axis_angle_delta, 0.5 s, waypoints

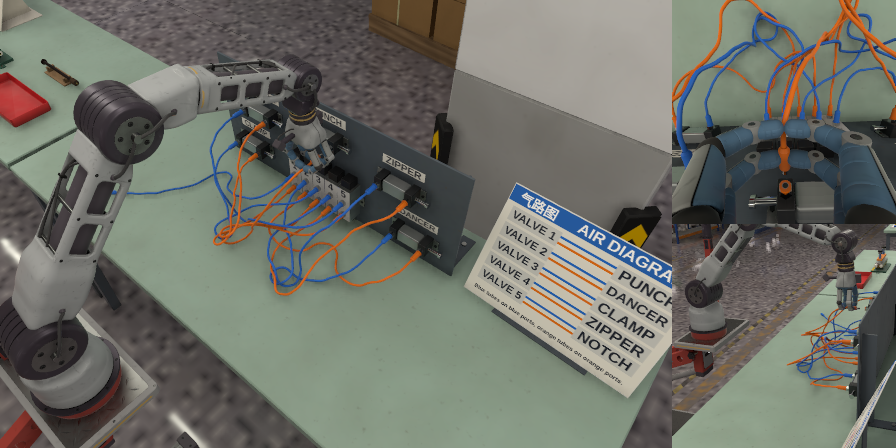R 942 -63 251, 6 0 -100, 1 100 0, 0, tips 19 -7 130, 18 8 130, -18 11 131, -18 -11 131. Base. Camera 278 -740 1089, 50 45 -74, 65 -76 -2

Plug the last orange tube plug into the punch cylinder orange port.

position: 0.5 0.0 0.1; rotation: 0.11 -0.96 -0.25 0.1; thumb: 0.0 1.5 -1.1; index: 0.0 -2.2 -1.6; middle: 0.0 -2.5 -1.8; ring: 0.0 2.6 -1.8
base: 0.0 0.0 0.0
